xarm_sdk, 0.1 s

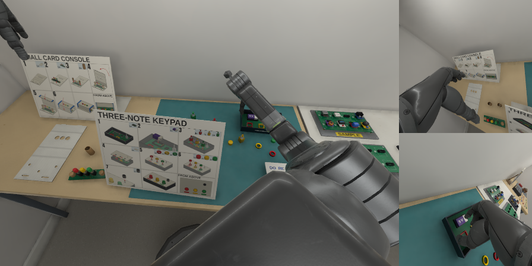R 390 -564 74, 0 0 -100, -16 -99 0, 31, tips 15 15 124, 15 78 125, 7 44 74, -9 40 64, -21 38 58. L 602 59 467, 0 0 -100, -100 0 0, 96, tips 15 12 123, 21 -106 124, 4 -106 125, -13 -107 122, -28 -104 102. Base. Head -35 52. Camera 56 -46 643, 50 -35 -80, -57 -82 0
right.set_servo_cartesian([390.0, -563.9, 73.5, 179.9, 0.2, -9.4])
right.set_gripper_position(270)
right.move_thumb(14.8, 15.4, 124.4)
right.move_index(14.8, 78.2, 125.4)
right.move_middle(6.5, 43.7, 74.4)
right.move_ring(-9.4, 40.1, 64.5)
right.move_little(-21.2, 38.3, 58.1)
left.set_servo_cartesian([602.5, 59.2, 467.2, -179.8, 0.2, -90.0])
left.set_gripper_position(850)
left.move_thumb(15.1, 12.0, 123.1)
left.move_index(21.1, -105.7, 124.2)
left.move_middle(4.0, -106.2, 125.3)
left.move_ring(-12.5, -106.9, 121.5)
left.move_little(-28.1, -104.4, 102.2)
base.move(0.0, 0.0, 0.0)
head.move(-35.1, 52.3)

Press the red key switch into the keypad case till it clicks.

right.set_servo_cartesian([394.6, -552.8, 75.9, 179.7, -0.2, 0.1])
right.set_gripper_position(273)
right.move_thumb(14.8, 15.6, 124.4)
right.move_index(14.8, 78.4, 125.4)
right.move_middle(6.6, 43.7, 74.6)
right.move_ring(-9.5, 40.1, 66.0)
right.move_little(-21.1, 38.4, 58.2)
left.set_servo_cartesian([602.4, 59.0, 467.1, -179.8, 0.1, -90.0])
base.move(0.0, -0.1, 0.0)
